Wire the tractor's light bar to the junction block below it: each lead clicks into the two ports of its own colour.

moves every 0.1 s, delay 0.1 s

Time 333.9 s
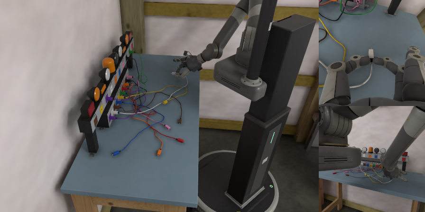C537 R526723629425563520512484598006t500484658i530605672m500513660r470607671e634602642

R499499500
R492495500499499500500
R484490499498499500500
R472483498497499499500
R462476495497498499500
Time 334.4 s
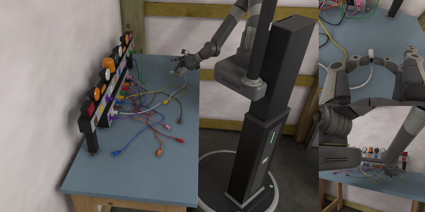C537 R519719629425564517511487599006t500484658i530602674m500513660r470602674e628597642

R457473489497498498500
R457474483498499498500
R459476476499500498500
R462479470500501497500
R466481465501502497500
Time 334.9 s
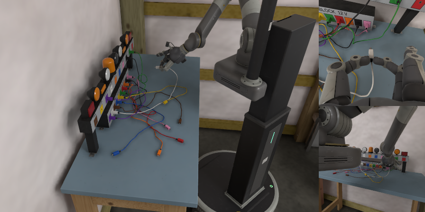C537 R496705618428568514509490599006t500484658i530602674m500513660r470602674e602580633

R468483461501503498500
R470486458501504498500
R471487457502504497500
R472488456503504497500
R473488456503504498500
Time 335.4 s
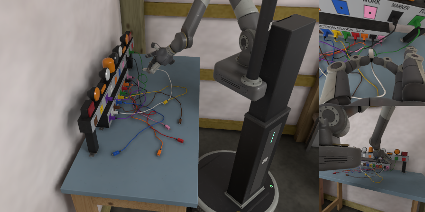C537 R480697594432571521516486598006t500484658i530601674m500513660r470602674e574568612

R474489456502504498500e464492462
R474489455502504498500e468495464
R476488454502503498500e471497464
R478488453502503499500e474498465
R481487453502503500500e477500467
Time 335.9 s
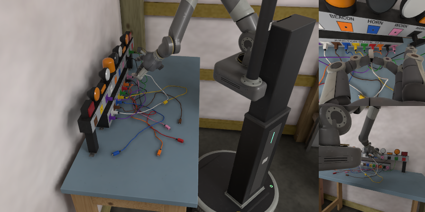C537 R466691569436572528522482596006t500484658i530601674m500513660r470602674e557565592

R484487452502502501500e481501470
R489485451501500502500e485500472
R495485450500499503500e490498473
R504484451500498504500e495496475
R510485454499497505500
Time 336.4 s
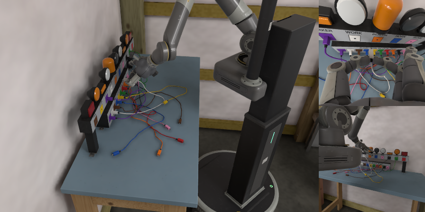C537 R462683541433568530523481595006t500484658i530601674m500513660r470602674e550565576

R509489461499497506500
R503498472499497505500
R490512492499498503500
R480522510
R477525517e480523514
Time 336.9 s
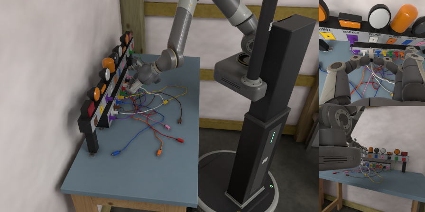C537 R460685531427564526521484597006t500484658i530601674m500513660r470602674e544568571

R480521518e484521515
R485514512
R489507505
R494502501
hold
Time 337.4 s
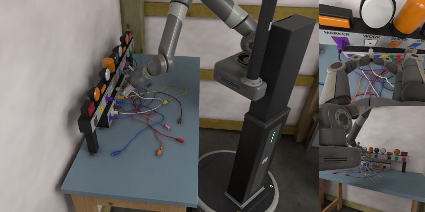C537 R452692536427564526521484597006t500484658i530601674m500513660r470602674e539576575

hold
hold
R498501500500501500500
R496501501
R494501501500500501500
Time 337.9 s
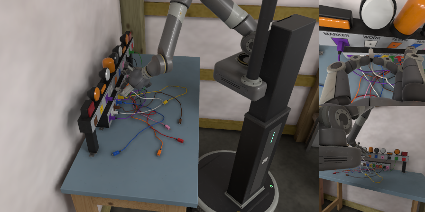C537 R451692536428564526521484596006t500484658i530601674m500513660r470602674e538576575

R492501502
R492501502501499504500
R494500501502499507500
R497500500502499508500
R498500500501499507500
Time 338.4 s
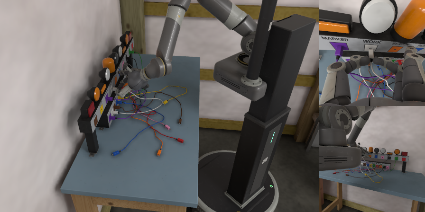C537 R447692537422556526521484596006t500484658i530601674m500513660r470602674e536579574

R498501501501499504500
R499500501
R499499500500500501500
hold
hold
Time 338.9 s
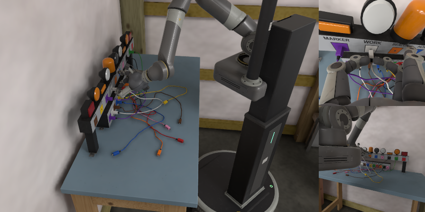C537 R447692537419553526521485597006t500484658i530601674m500513660r470602674e535580574

R497500501t500511493m500483490
R495500502t500513491m500480487
R492501503m500479487
R490501503
R490501503r500506496
R490501503
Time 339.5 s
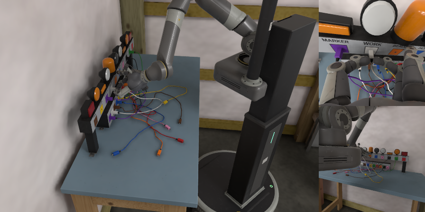C537 R445692537419553526521485597006t500484658i530601674m500513660r470602674e534581574

R490502503
R490502504
hold
hold
R496500502t500507497i500503498m500488495r500503498
R501500501t500501500i500501500m500499500r500501500
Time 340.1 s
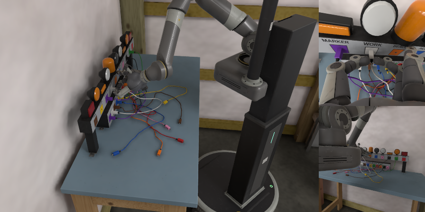C537 R445692537419553526521485597006t500483657i530601674m500513659r470602674e534581574

R501500501t500499500m500501500
R501499501t500497500m500503500
R504496499t500495500m500505500
R509491498500499499500t500494500i500507496m500506500r500506496e507492503
R516485496500496499500t500496500i500513491m500505500r500513491
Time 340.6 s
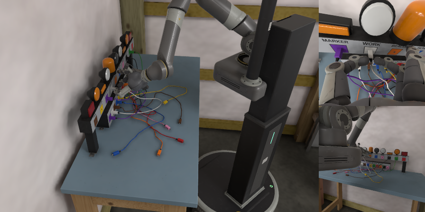C537 R447690537419553526520485597014t500479657i530603674m500517660r470604673e536579575

R519482493500492498500i500511492
R515485480499490497500i500510493r500512491
R509493468499489497500i500512491r500511491
R504500456500489497500i500511491
R503504450500491498500r500506495e489508485
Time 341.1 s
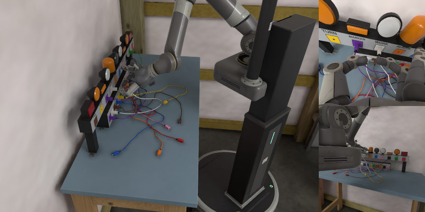C537 R454685523419557510502484599019t500477657i530620661m500520660r470621660e542572574

R508506448500491499500r500503497e487511484
R513507449500490499500i500504496e488509483
R518508452500490498500i500504496e490508483
R522509454500490498500i500504496e491508484
R525513456500489498500i500505496r500503497
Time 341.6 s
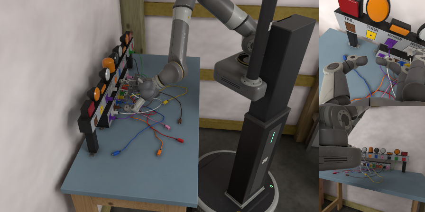C537 R462689494420560496483484597020t500477657i530621660m500520660r470620661e535577564

R525517457500488498500r500503497
R523524460500487498500i500503497r500503497
R518530463500486498500r500503497
R511534468500486498500r500503497e480533495
R503535475500488499500r500503497
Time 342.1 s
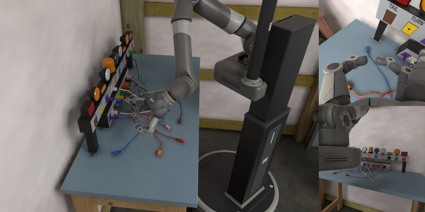C537 R473704472425563478459484590020t500477657i530625657m500520660r470618663e527589556

R492532486500491499500r500503497
R482526495500495499500
R476521502r500505496
R474520505r500506495
R473519505
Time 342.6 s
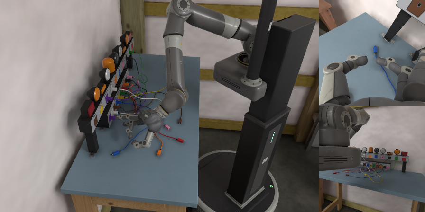C537 R464718469428564472452484586020t500477657i530625657m500520660r470618663e520603556

R474517505r500505496
R481512504r500505496
R489508503r500505496
R495504502r500504497
R498501501
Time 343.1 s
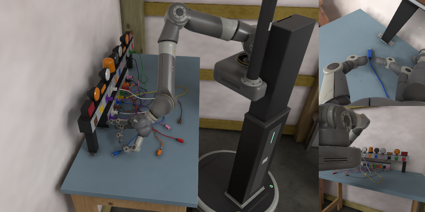C537 R455725470428564471452484586020t500477657i530625657m500520660r470623659e518609556

hold
hold
R498504498
R495509497
R494514496500499500500
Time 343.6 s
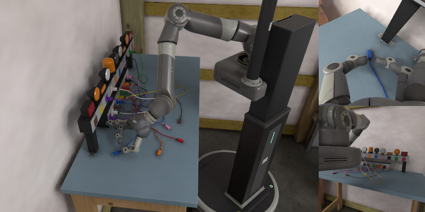C537 R454727469428564471452484586020t500477657i530625657m500520660r470624658e518611555

R493516496
R496513498
R498508499
hold
R500501500
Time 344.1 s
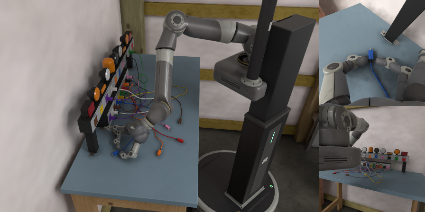C537 R452732468429564471451484586019t500477657i530625657m500520660r470624658e516616554

Rt500500501
hold
Rt500504501m500496501
Rt500505500
Rt500505500m500495500
Rt500504500m500495500
Rt500504500m500494500
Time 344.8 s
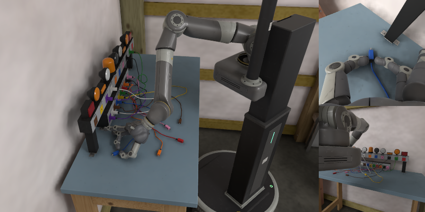C537 R452733468429564471451485586011t500481658i530625657m500516660r470624658e516616554

Rm500495500
Rt500499499m500499499
Rt500503498i500497503m500494496r500499501
Rt500506496i500493506m500488493r500495504
R500500500m500490494r500491507
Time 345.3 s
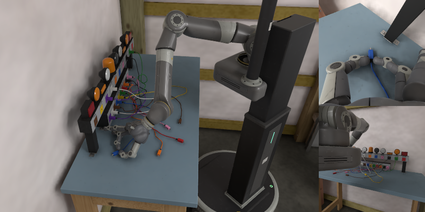C537 R452733468429564471451484586007t500482658i530624658m500512660r470623658e516616554

R500499500i500492506r500491507
R500496500i500492506r500492506
R500492499499502500500t500507496i500492506m500490495r500492506
R500485500499505500500t500506496i500492505m500491495r500492505
R500480500500507500500t500504498i500492505m500495498r500492505
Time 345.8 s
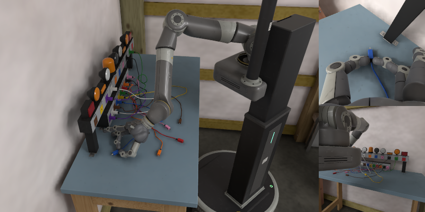C537 R452730468428563472453485587006t500482658i530612667m500512660r470612667e517614553

R500482500501507500500t500504497i500492505m500494497r500492505e503488494
R501487499500505500500i500492505r500492505e502493495
R500494500500503500500i500492505m500495497r500492504e502494496
R500498500i500494503e500500498
Re500500500
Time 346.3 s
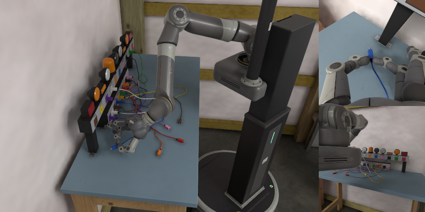C537 R452723468426564479461485591006t500482658i530600674m500512660r470600674e518610551

Rt500503498r500496502
Rt500504498i500497501m500493497
hold
hold
hold
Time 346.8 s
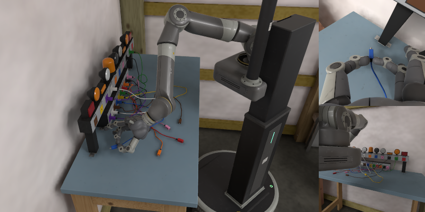C537 R452723468426564479461485591006t500483657i530596676m500512660r470595676e518609551

hold
hold
R502492498500502500500
R505481495500504501500
R508467493500506501500t500505498i500499500m500493496
R509457494500509501500t500504498
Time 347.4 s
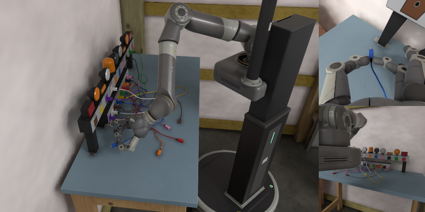C537 R453715467424563483467485593006t500483657i530595676m500512660r470595676e520603548

R509452503500510500500t500505498m500492496e516464493
R508453514501511498500t500506497m500490495e518462503
R506458527501510497500t500507497m500489494
R503464537501509496500t500508496m500488493
R502471544501508496500t500509495m500486491
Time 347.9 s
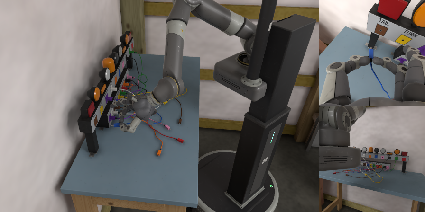C537 R457692477424565498484485597006t500483658i530594676m500512660r470595676e531583552

R501477548501508496500
R500482551500507496500t500510494m500484491e520477528
R500486553500506496500e519480530
R500491554500506497500e519483528
R501494553500506497500t500509495m500487492r500499500e519485525
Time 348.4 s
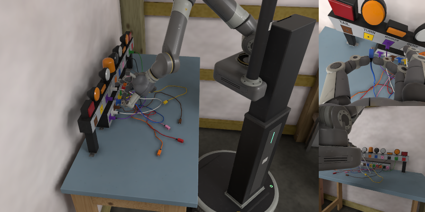C537 R457682506429570507495486599006t500483658i530594676m500512660r470595676e542570567

R502497553501505498500t500508496m500488493e519488524
R502499554501505499500t500507496m500490494
R502502554500505499500t500505497i500499501m500493496
R503503553500505500500
R505505553500505501500
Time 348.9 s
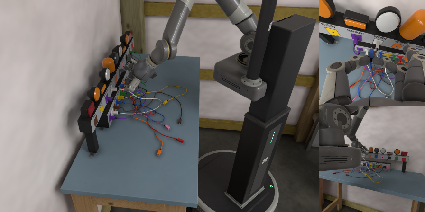C537 R458683536432572514504485599006t500483658i530594677m500512661r470594677e552564580

R505506553501504501500i500501500e513499524
R506507553501504502500
R506508553501505502500
R506508551501504502500
R504509548501504503500
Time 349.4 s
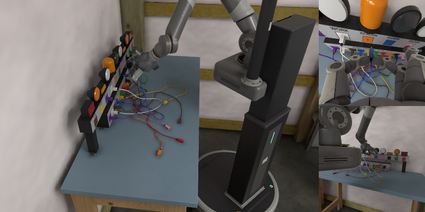C537 R461687565431569520512484598006t500483658i530595676m500512661r470594677e559564593

R498510538500507502500e500511519
R491511526500509500500
R487509513501507499500t500506497m500492495r500501500
R488506504501505499500
R494502501500504500500t500505497i500499500m500492496
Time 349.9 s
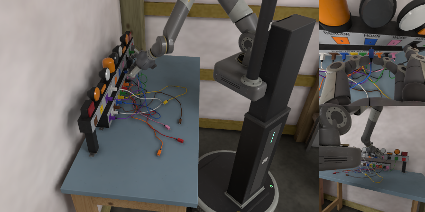C537 R457692578433569529524484596006t500483658i530595676m500512661r470595676e555569597

R499500500
R501499500500500500500
hold
hold
R496500500500496500500t500506497i500501500m500491495
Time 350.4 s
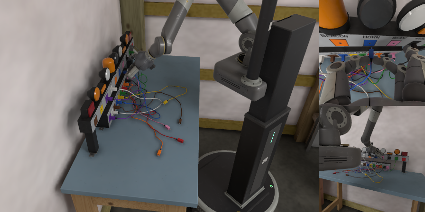C537 R457692578433569529526484595006t500483658i530594677m500512661r470595676e555570597

R493500501500492501500t500507496m500490494
R492500502500493502500t500508496m500488493
R492500502500495503500t500509495m500486492
R493501501501497507500i500499500m500487493r500499500
R494502501502499510500t500507496m500489494
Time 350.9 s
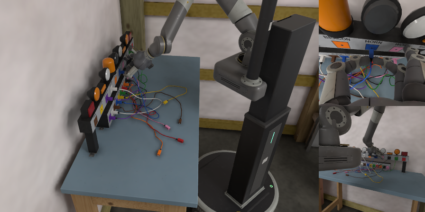C537 R453692579427564523516484597005t500483658i530595677m500512661r470595677e556573603

R492501501501500507500t500508495m500487493
R490502501t500510494m500485491
R489501502t500511494m500483490
R489501502t500512493m500481489r500501500
Rt500514492m500479487
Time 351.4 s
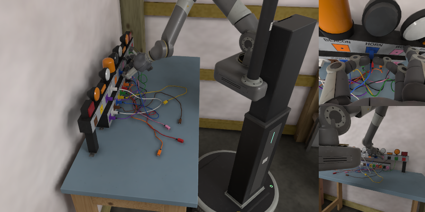C537 R451692578423560524518485597006t500483658i530596676m500512660r470594677e553577604

R491502503501499500500m500478487
Rm500478486
R492501503
hold
hold
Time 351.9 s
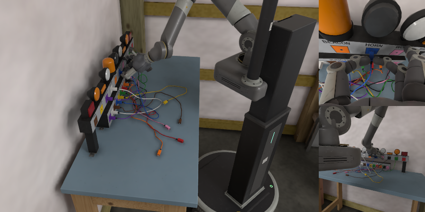C537 R450692579423559525520484597006t500484658i530596676m500513660r470595676e552578604

R496500501500498500500t500510494m500482490
R499500500500499500500t500504498i500499500m500494497
R500500500t500499500i500501500m500501500
R500501499t500498500i500501500m500502500
R502502501500497500500t500496500m500504500
R505504502500495501500
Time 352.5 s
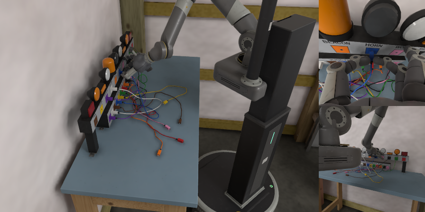C537 R450692578423559525519485597008t500483658i530596676m500514661r470595677e553577605

R507504503500494502500t500498500
R506504503500495502500
R504502501500497501500i500513493m500501500r500513493
Ri500517490r500517491
R500500499i500520487r500517490
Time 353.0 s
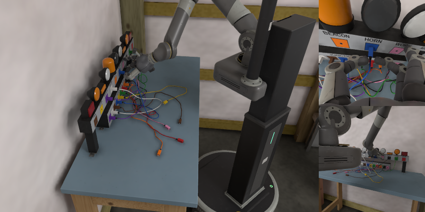C537 R453694579420557519512484598013t500480658i530602673m500517661r470600674e555579609

Rt500501500i500516489m500500499r500515489
Rt500505500i500514489m500495499r500515488
R500501499m500494499
R499503499t500505500i500504496m500495500
Rt500504500m500495500
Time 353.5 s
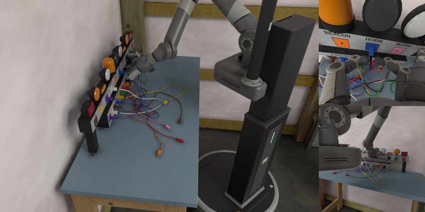C537 R453694579420557519512485598006t500484658i530624658m500513660r470623658e555580609

Rt500503500m500495500
Rt500503500m500501500
Rt500501499m500496498
R498499501t500507496i500496504m500488493r500495504
R496497502t500511493i500493506m500480488r500493506e501500501
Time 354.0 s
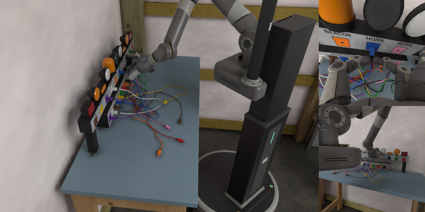C537 R453695579420557519512485598002t500486658i530624657m500511660r470624657e555580609

R493497502t500512492i500493506m500478486r500493506e501500501
R490497502i500492506r500492506e498501499
R489498502i500492506r500492506e497501499
R488498502t500512493i500492506r500492506e497502499
R487498502i500492505r500492505e497502498
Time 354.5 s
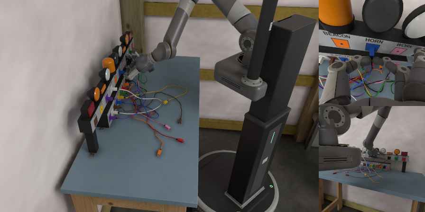C537 R452694579420557519512485598001t500486657i530614666m500511660r470613666e555580610

Ri500492505r500492505e497501498
Ri500492505r500492505
Ri500492505r500492505
R489498502i500493504m500478487
R494498501t500507496i500502499m500485491r500502498
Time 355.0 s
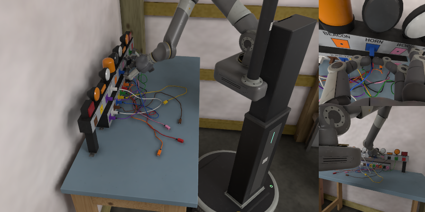C537 R452694579420557519512485598001t500486657i530602673m500511660r470602674e555580610

R499498500t500498499i500515491m500499497r500513492
R500499501t500492501i500518489m500508500r500523484
R500499500t500491501i500515490m500511500
R503496500t500490503i500508493m500511502
R506494498500499499500t500492502i500507494m500505501r500506495
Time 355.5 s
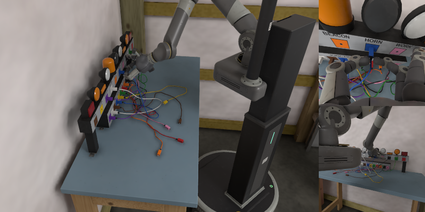C537 R452694580420556519512485598014t500480657i530618663m500518659r470621660e556579610

R511489497500497499500t500497501
R516485496500494499500t500500499i500503497
R521484492500488499500i500505496
R524486487500482498500t500502500i500505496
R526490482500477498500i500503497
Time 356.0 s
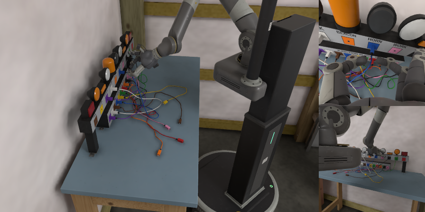C537 R461687576419558508498484599021t500476657i530619662m500521660r470624657e569570611

R526494477500473499500i500504496
R525497473499471499500
R525499471499470499500
R524500471500469499500
R524499471500469499500
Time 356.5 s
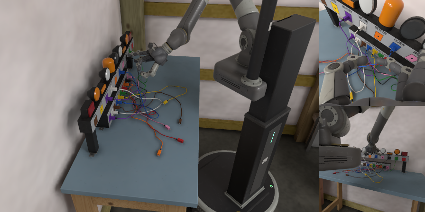C537 R475684561427560467449484584020t500477658i530624657m500521660r470624658e586576626

R524499471499470499500
R524500471499470500500
R522501472500470500500
R521504471500470499500e490537517
R519508470500470499500e479535511
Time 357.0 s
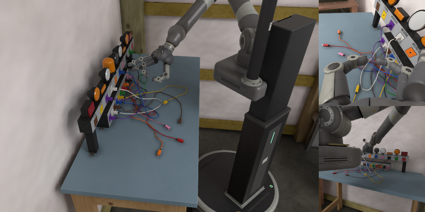C537 R489685544457562434411484543020t500478658i530625657m500521660r470624658e589596639

R517512471500470499500e471534506
R515519472500470499500e462534500
R513526473500470499500
R511533474500471500500
R508539475501473500500
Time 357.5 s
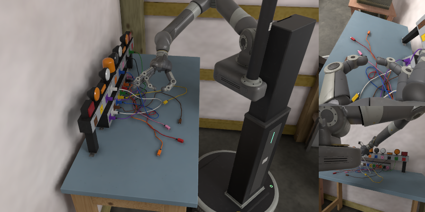C537 R499695529500562422402484487020t500478658i530625657m500521660r470624658e568615638

R506544477501474500500
R504546479501476500500
R503542483501480500500
R502535487501484501500
R502525491501489501500
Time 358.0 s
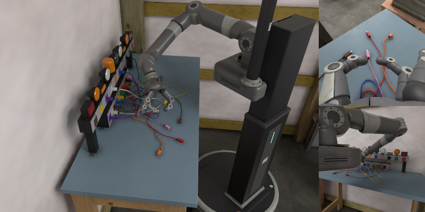C537 R503719517534562430418484446020t500478658i530625657m500521660r470624658e543631623

R501515495501493500500
R500506498
hold
hold
hold
